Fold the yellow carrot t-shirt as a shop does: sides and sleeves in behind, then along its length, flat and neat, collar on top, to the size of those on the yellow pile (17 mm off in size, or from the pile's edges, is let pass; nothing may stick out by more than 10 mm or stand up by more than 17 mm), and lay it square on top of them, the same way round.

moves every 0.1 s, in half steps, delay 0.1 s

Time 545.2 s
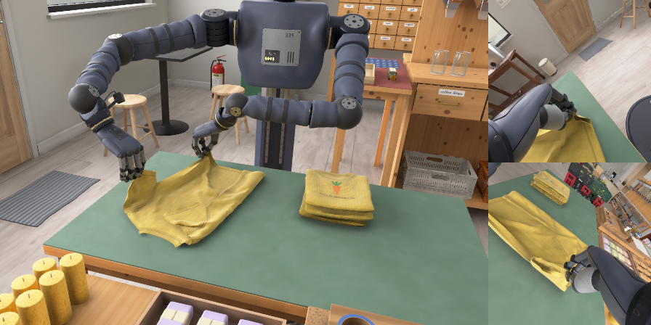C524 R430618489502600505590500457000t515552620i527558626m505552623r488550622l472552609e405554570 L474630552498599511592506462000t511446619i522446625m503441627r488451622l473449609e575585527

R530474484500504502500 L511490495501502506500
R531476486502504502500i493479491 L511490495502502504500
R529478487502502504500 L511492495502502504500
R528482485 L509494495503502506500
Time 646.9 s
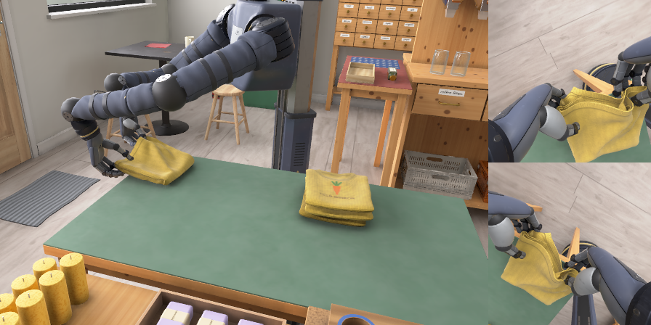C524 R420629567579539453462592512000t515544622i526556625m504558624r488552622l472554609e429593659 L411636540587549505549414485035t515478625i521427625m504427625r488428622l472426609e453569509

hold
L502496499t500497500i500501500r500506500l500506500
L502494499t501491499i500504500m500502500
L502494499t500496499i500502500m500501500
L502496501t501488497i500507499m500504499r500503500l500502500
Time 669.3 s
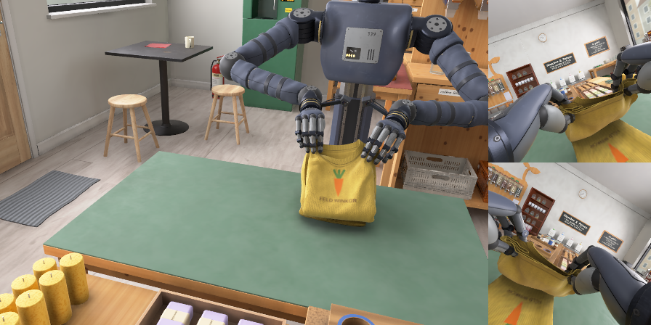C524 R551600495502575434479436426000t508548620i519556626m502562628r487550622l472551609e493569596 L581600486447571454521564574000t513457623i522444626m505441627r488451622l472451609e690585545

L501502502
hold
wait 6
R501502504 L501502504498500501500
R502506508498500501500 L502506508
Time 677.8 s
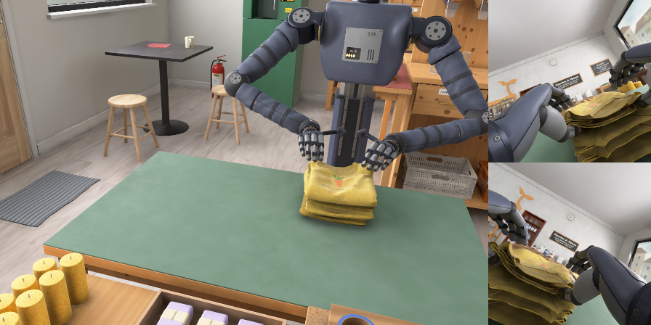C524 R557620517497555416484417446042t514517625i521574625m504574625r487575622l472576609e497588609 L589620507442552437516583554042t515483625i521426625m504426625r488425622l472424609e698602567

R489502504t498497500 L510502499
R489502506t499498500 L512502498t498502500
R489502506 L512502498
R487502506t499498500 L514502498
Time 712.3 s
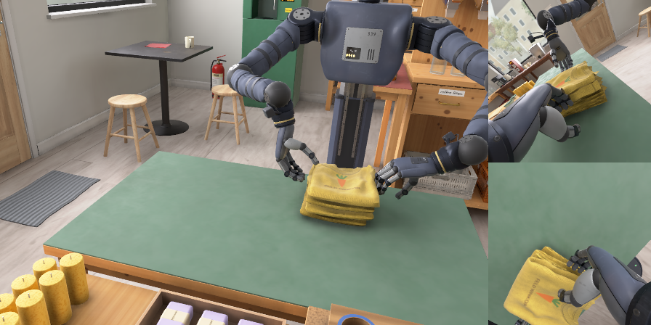C524 R547619503576552461448585512050t515515624i521580625m504580626r488580621l472581610e499578595 L602627490472595516593531482041t515481625i521425625m504425625r487425622l472424609e683560530

R506498500 L492500502
R506498498 L492500502
R508498498 L492498502
R508498498 L492498502
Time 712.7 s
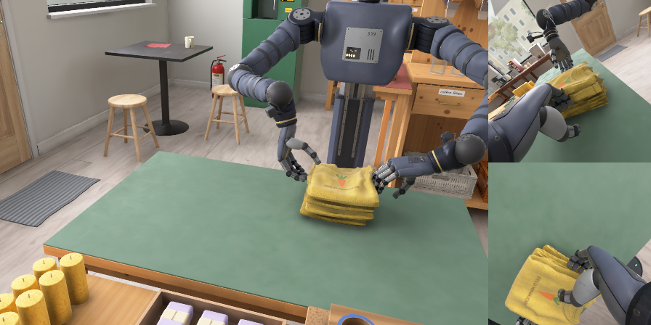C524 R548618502576552461448585512050t515515624i521580625m504580626r488580621l472581610e500578595 L600627491472595516593530482041t515481625i521426625m504426625r487425622l472424609e683560530

R508496498 L492498502
R508496498 L492498502
R508498498 L492498502m500499500e495494497
R508498498 L493498504e497492497
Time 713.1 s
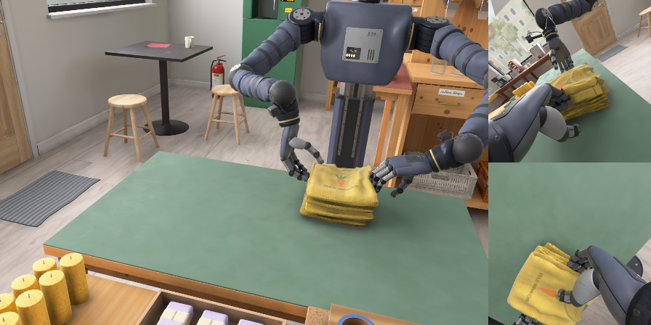C524 R550618502576552461448585512050t515515624i521580625m504580626r488580621l472581610e500578594 L598626491472595516593531482040t515481625i521426625m504426625r487425622l472424609e682559530

R508496498 L495498504
R508496499 L494498502
hold
R502500499
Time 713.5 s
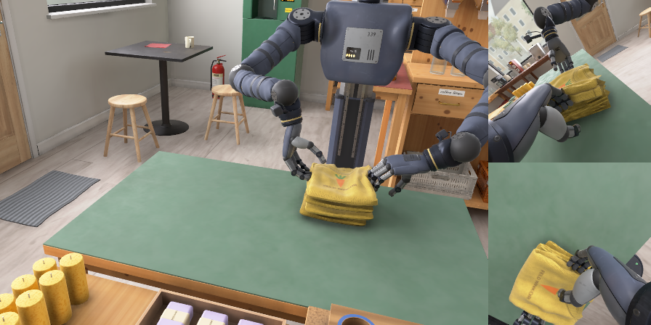C524 R551617501576552461448585512050t515515624i521580625m504580626r488580621l472581610e501578593 L597626491472595516593531482041t515481625i521425625m504426625r487425622l472424609e681558529

hold
hold
R496498501
R490498503
R489500504e489492506
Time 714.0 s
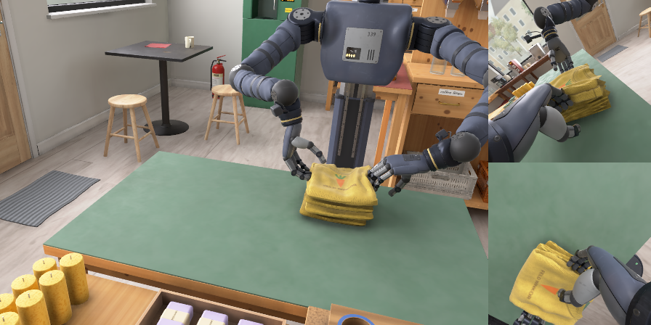C524 R551617501576552461448585512050t515515624i521580625m504580626r488579621l472581610e501578593 L597626491472595516593531482041t515481625i521425625m504426625r487425622l472424609e681558529

R489500506
R487498504
R487498504
R487498504 L502500499
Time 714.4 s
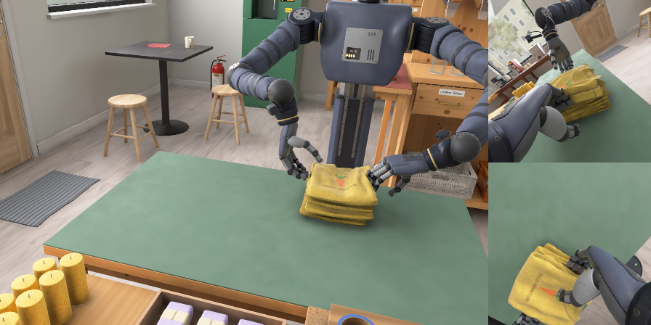C524 R548617502576552461448585512050t515515624i521580625m504580626r488579621l472581610e499577594 L597626491472595516593531482041t515481625i521425625m504426625r487425622l472424609e681558529

R487498504 L504500499
R485498505 L506500500
R485496505 L510498499
R487496504 L511498496
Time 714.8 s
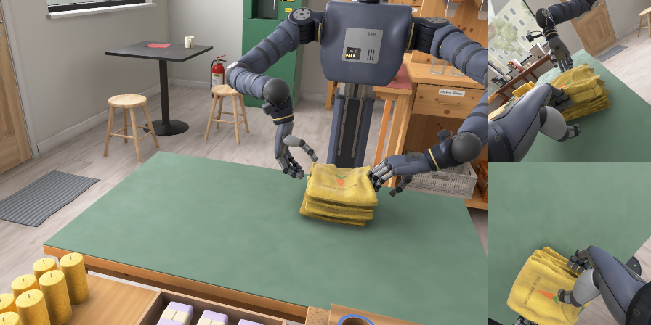C524 R546617503576552461448585512050t515515624i521580625m504580626r488579621l472581610e498577595 L598626491472595516593531482041t515481625i521425625m504426625r487425622l472424609e682558529

R490498503 L511498496
R492500502 L511500496
R494498502 L511500496
R494498502 L513498494
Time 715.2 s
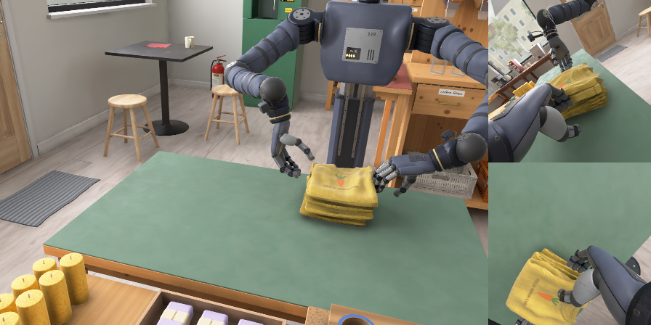C524 R543616504576552461448585512050t515515624i521580625m504580626r488579621l472581610e497576597 L601625490472595516593531481041t515481625i521425625m504426625r487425622l472424609e683558530

R496498501 L515498493
R497498503 L514498491
L514498491
R498500501 L516498491
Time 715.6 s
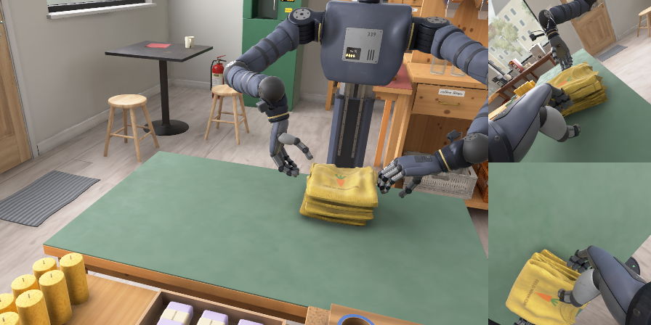C524 R542616504576552461448585512050t515515624i521580625m504580626r488579621l472581610e496576597 L603625489472595516593531482041t515481625i521425625m504426625r487425622l472424609e684558530

L516498491
R500498500 L511498494
hold
hold
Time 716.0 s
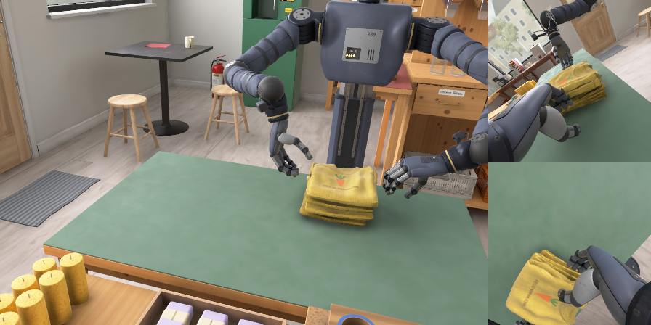C524 R542616504576552461448585512050t515515624i521580625m504580626r488579621l472581610e496576597 L606625487472595516593531482041t515481625i521425625m504426625r487425622l472424609e685558530

hold
R500494500 L498492501
R501486497 L499484503
R503480497 L499480504
R507478496 L498478507
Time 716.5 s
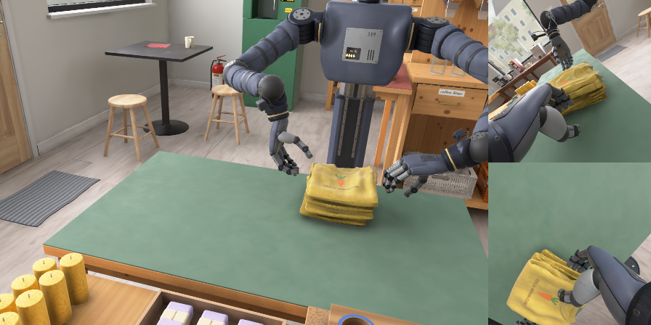C524 R542614504576552461448585512050t515515624i521580625m504580626r488579621l472581610e496576597 L606623487472595516593531482041t515481625i521425625m504426625r487425622l472424609e685557530

R511476494 L496474508
R512478492 L492472509
R516482491 L486474509500500494500
R522486489 L482478510499500485500
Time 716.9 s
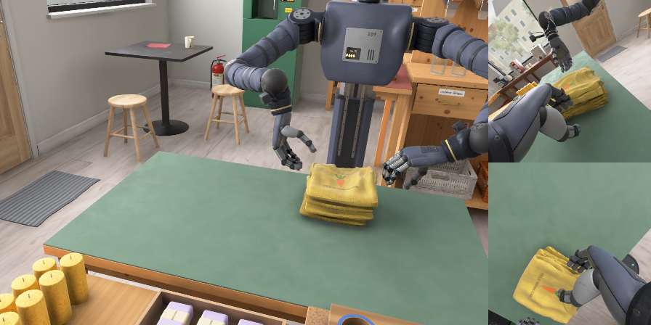C524 R544610503576552461448585512050t515515624i521580625m504580626r488579621l472581610e497574595 L605618488472595516593530482041t515481625i521425625m504426625r487425622l472424609e687554530

R528488489 L476482512499500484500
R530492488 L475486512497500484500
R532494488 L474490511497500484500
R528496489 L478492509498498486500
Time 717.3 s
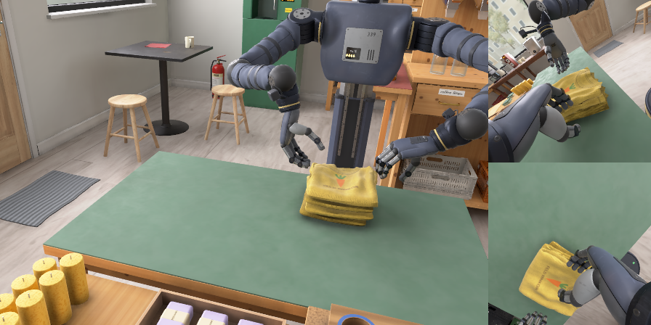C524 R549607501576552461448585512050t515515624i521580625m504580626r488579621l472581610e500573591 L602614491482597515596521481041t515481625i521425625m504426625r487425622l472424609e685548528

R524498490 L480496509499498490500
R519500494 L483498506499500492500
R511500496
hold
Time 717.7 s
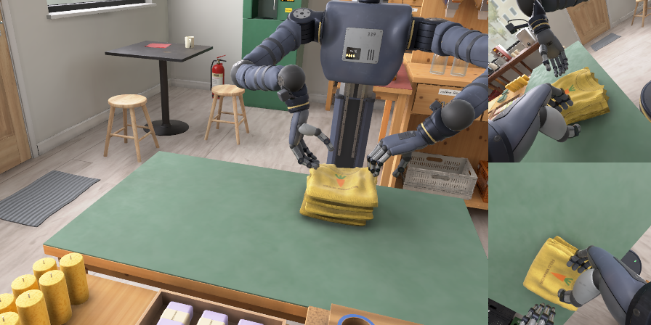C524 R555606498576552461448585512050t515515624i521580625m504580626r488579621l472581610e503574588 L597613493491599514598511482041t515481625i521425625m504426625r487425622l472424609e680544527

hold
hold
R501506502 L499506503
R501512502 L497514503
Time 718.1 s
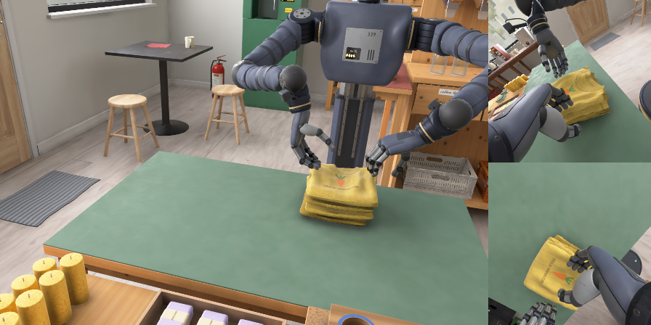C524 R555606498576552461448585512050t515515624i521580625m504580626r488579621l472581610e503574587 L596613493492599514598511482041t515481625i521425625m504426625r487425622l472424609e680543527

R500514500 L496516501
R499514498 L497516499
R500514500 L498516501
R501514502 L499516503
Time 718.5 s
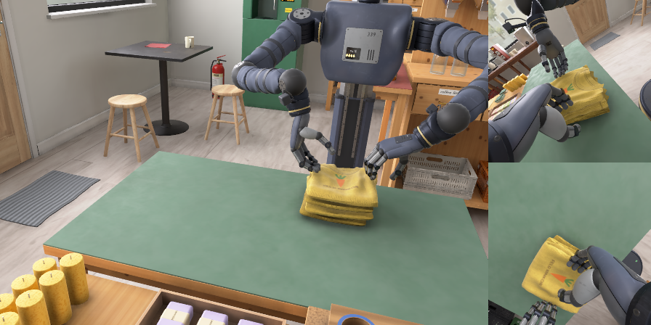C524 R555609498576552461448585512050t515515624i521580625m504580626r488579621l472581610e504575588 L596616493492599514598511482041t515481625i521425625m504426625r487425622l472424609e679545527

R500516500 L498516501
R500518500 L498516501
R500518500 L496516501
R502516499 L498516501
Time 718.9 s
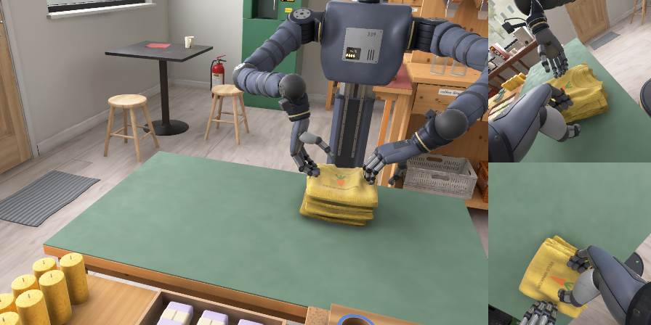C524 R556613498576552461448585512050t515515624i521580625m504579626r488579621l472581610e504576588 L596620493492599514598511482041t515481625i521425625m504426625r487425622l472424609e678547527

R502512499 L498512501
R502508499e498496501 L498508501
L499506503
R498502501m501501500r500501500 L497504503500498500500
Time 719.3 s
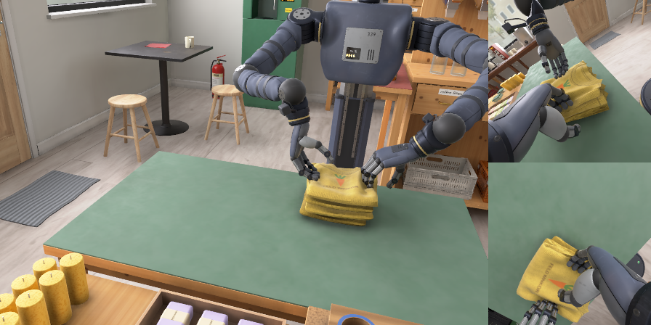C524 R556615498576552461448585512049t515515624i521580625m504579625r488579621l472581610e504577588 L595622493492599514598511482041t515481625i521425625m504425625r487425622l472424609e677549527

R498502501500498500500 L497504503r500499500
R496502501 L495502504500498500500
R494500502500498500500m500502500 L496502506m500500501
R492500502 L496502506499498498500
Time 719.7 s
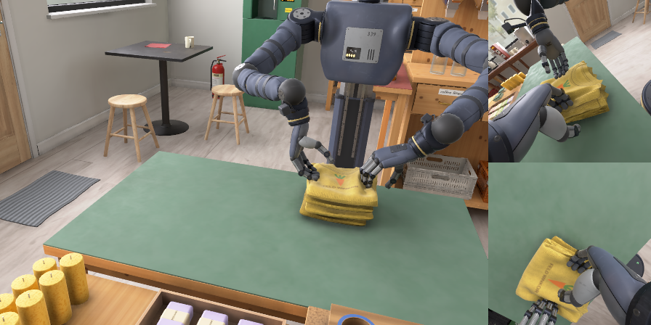C524 R556615498576552461448585512049t515515624i521579625m504578625r488579621l472581610e504576589 L594622494491599514598511483041t515481625i521425625m504426625r487425622l472424609e677549527

R492502502500498500500i500499500r500502500 L494500506i500501501
R494502502 L494500506502498499500
R494500502500498500500 L494502506
R494500502i500501500m499502500r500501501 L496502506500498500500
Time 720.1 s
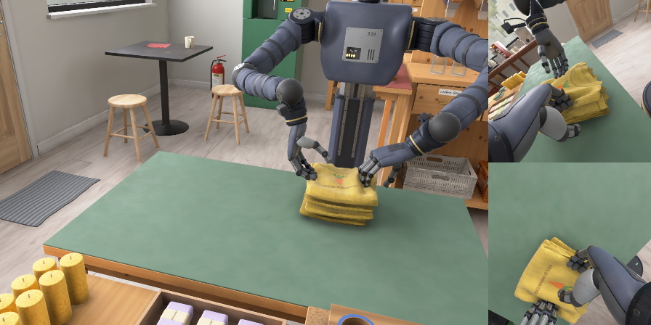C524 R554616499577552462448585511049t515515624i521578625m504579625r488580621l472581610e503576589 L593622495492599513598511485040t515481625i521426626m504427625r487425622l472424609e678548527

R496500499500498500500 Li500499499
R498500501r500499500 L497500503m501498500
hold
Rm500501501 Li501498500m500497501
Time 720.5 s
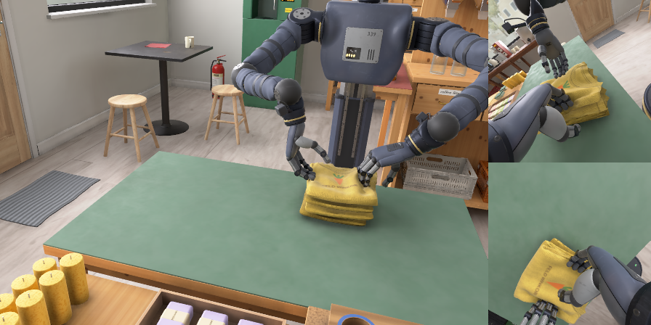C524 R553616499577552463448585510050t515515624i521579625m504580625r488580622l472581610e503576589 L593622496491599513598511486040t515481625i521427625m504427625r487425622l472424609e678548527

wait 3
Rm501500500 Lm500498500
Li499500500
R500490500 L500492500500498500500
R498478501 L502478499501498502500
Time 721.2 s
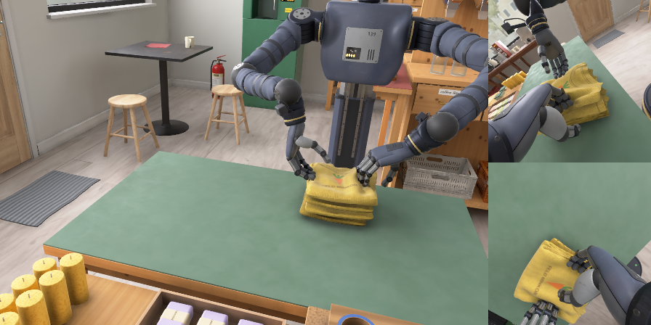C524 R553616499577552463448585511050t515515624i521579625m504580626r488579622l472581610e503576589 L592622496491599513598511486041t515481625i521425625m504425625r487425622l472424609e678548527

R498472501 L504472499501498504500
R498474501m500500499 L504472501501496504500m500501500
R498478501 L506472498
R496482501m499499500 L508474498501496502500l500499500
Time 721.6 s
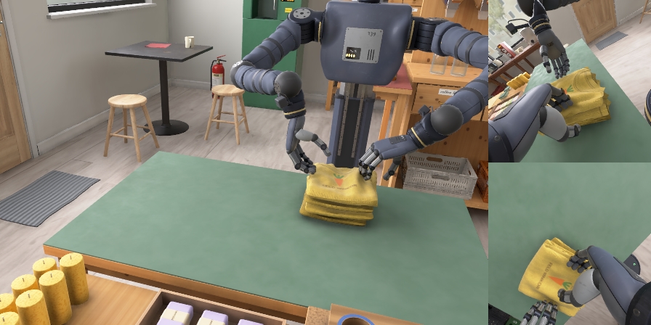C524 R553611499577552463448585511050t515515624i521579625m505580625r488580622l472581610e502574589 L593617496489598514598513488042t515481625i521425625m504424625r487425622l472424609e680546527

R496486501499500498500 L510478499499488509500
R496490499499500496500 L513480496497478518500
R496492499499502496500 L517482494496472520500
R496492499499502496500 L522484495496472520500t500501500i500499500m500499500r500499500l500499500
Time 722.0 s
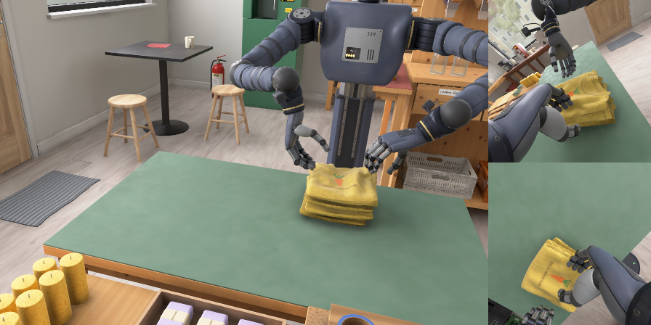C524 R552607499578551463449585510050t515515624i521579625m504579625r488580622l472581610e501573589 L595612495481598511598519497041t515481625i521425625m504425625r487425622l472423609e688544529

R494494500499502496500 L521484493497472522500
R491494499499502496500 L521484493497470522500
R491494499499502496500 L522484491496470520500
R491494499499502496500 L522486491496472520500t500501500m500499500r500499500l500499500
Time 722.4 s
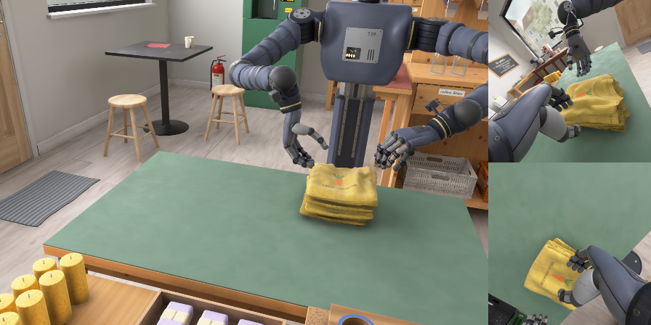C524 R550606498579548461452587510050t515515624i521579625m504579625r488580622l472581610e501574590 L599608493463593501591536520043t515482625i521424625m504424625r487424622l472422609e700546534

R491496497501502496500 L520488491497472522500
R491496497501502496500 L518490492497472522500i500499501
R491496497499502496500 L515492493496472520500
R491496497499502496500 L509494495496470520500t500501500i500499500m500499500r500499500l500499500
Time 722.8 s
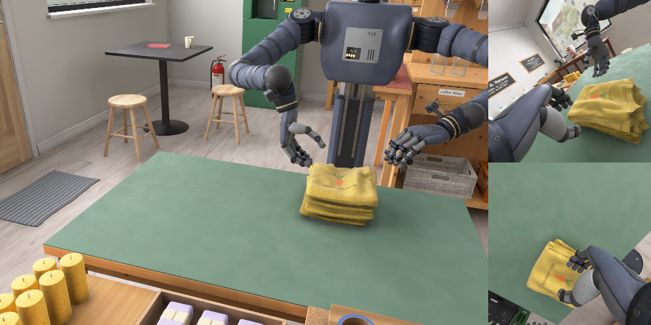C524 R549605498579546460454588511050t515515624i521579625m504579625r488580622l472581610e500573591 L602605491451587491580549535044t515483625i521424625m504423625r487423622l472421609e710550541

R491496497499502496500 L503494497502470512500
R492498496499504496500 L499494496511470501500
R492500494499504496500 L498490492515470493500
R490500495499502496500 L499494492516468491500t501501500i500499500r500499500l500499500
